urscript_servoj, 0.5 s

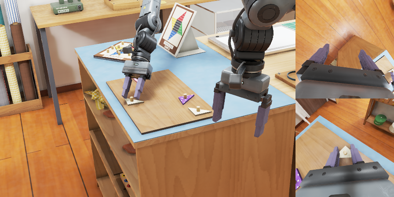R joints 45 36 -104 77 5 -7 -118, 492 -96 39, 49 55 -68, 75 -66 0, 36. L joints 15 72 -35 102 -67 -21 -42, 387 455 179, 13 -2 -99, 55 -83 9, 94. Torso joints 666. Base. Camera 815 1188 653, -26 -86 -43, -95 32 -7
servoj([0.7846, 0.6228, -1.8096, 1.3456, 0.0884, -0.1308, -2.0620]) # right
rq_move(156) # right
servoj([0.2705, 1.2652, -0.6194, 1.7747, -1.1630, -0.3660, -0.7355]) # left
rq_move(0) # left
set_torso([0.666])
set_base([0.000, 0.000, 0.0000])

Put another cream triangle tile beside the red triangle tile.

rq_move(254) # right
set_base([0.000, 0.000, 0.0004])
